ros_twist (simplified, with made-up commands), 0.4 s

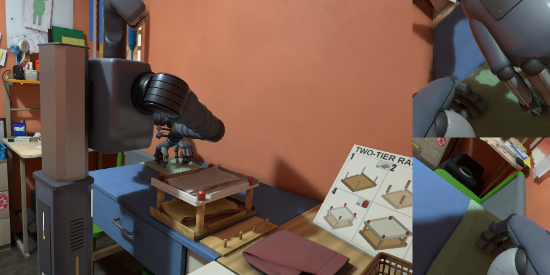R 481 234 23, 1 3 -100, 11 99 3, 41, tips 15 19 124, 21 75 125, 4 75 126, -12 75 122, -28 77 109. L 602 220 19, -1 -2 -100, 11 99 -2, 41, tips 15 -19 125, 21 -74 125, 4 -74 125, -12 -76 122, -27 -78 109. Base. Camera -499 -839 432, 76 62 -18, 64 -77 7

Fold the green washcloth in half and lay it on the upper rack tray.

right_twist: {linear: {x: 0.000, y: 0.001, z: -0.007}, angular: {x: 0.00, y: 0.00, z: 0.00}}
right_gripper: {position: 0.040}
right_thumb: {thumb_x: 0.000, thumb_y: 0.000, thumb_z: 0.000}
right_index: {index_x: 0.000, index_y: 0.000, index_z: 0.000}
right_middle: {middle_x: 0.000, middle_y: 0.000, middle_z: 0.000}
right_ring: {ring_x: 0.000, ring_y: 0.000, ring_z: 0.000}
right_little: {little_x: 0.000, little_y: 0.000, little_z: 0.000}
left_twist: {linear: {x: 0.000, y: -0.001, z: -0.011}, angular: {x: 0.00, y: 0.00, z: 0.00}}
left_gripper: {position: 0.040}
left_thumb: {thumb_x: 0.000, thumb_y: -0.002, thumb_z: -0.003}
left_index: {index_x: 0.000, index_y: 0.000, index_z: 0.000}
left_middle: {middle_x: 0.000, middle_y: 0.000, middle_z: 0.000}
left_ring: {ring_x: 0.000, ring_y: 0.000, ring_z: 0.000}
left_little: {little_x: 0.000, little_y: 0.000, little_z: 0.000}
cmd_vel: {linear: {x: 0.000, y: 0.000}, angular: {z: 0.000}}
